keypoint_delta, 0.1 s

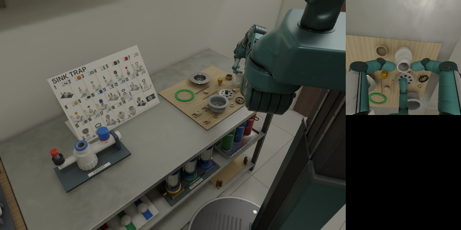R 338 684 1071, -1 100 0, 26 0 -97, 39, tips 0 -28 136, 24 14 136, -24 14 136. Base. Camera 783, -1 68 73, 100 2 0

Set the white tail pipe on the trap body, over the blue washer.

R499508499500500502500501502t500501500i500500500m500499500 B500500500
